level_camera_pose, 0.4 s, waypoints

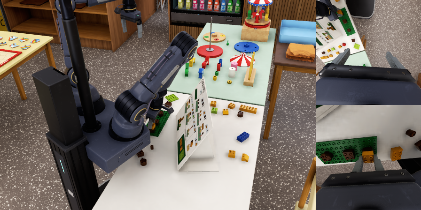R -85 1066 1315, -21 98 8, -35 0 -94, 31. L -167 661 1595, 0 100 0, -72 0 69, 110. Base. Camera 1118, -3 58 81, 100 5 0
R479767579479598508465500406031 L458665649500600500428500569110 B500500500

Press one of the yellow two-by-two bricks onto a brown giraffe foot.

R479769579479597508465500406021 B500500501
